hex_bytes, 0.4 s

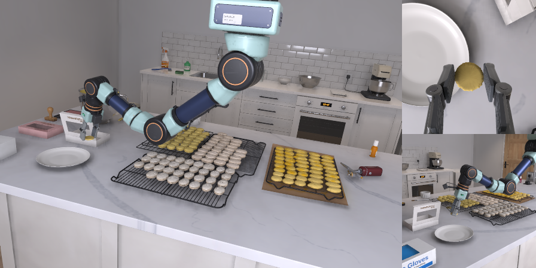R -426 465 1230, -25 94 24, 68 -1 73, 38. Base. Camera 562, 3 32 95, 100 -9 0

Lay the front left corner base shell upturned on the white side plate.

8635548848C98296029E7800800800
